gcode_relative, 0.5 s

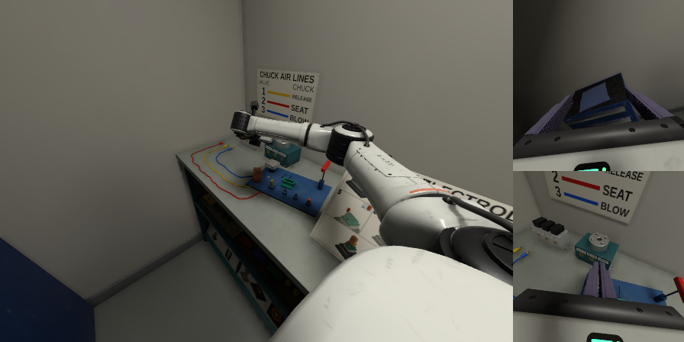R 619 -574 1056, 26 -78 -57, -95 -32 1, 3. L 398 492 1342, 94 21 -26, 11 -93 -34, 128. Base. Head -42 34. Camera 136 -59 1375, 62 -55 -56, -67 -74 0

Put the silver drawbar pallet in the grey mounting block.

T1 G91 G1 X-0.5 Y4.4 Z-11.8 A0.3 B-0.5 C-3.5 S40.0
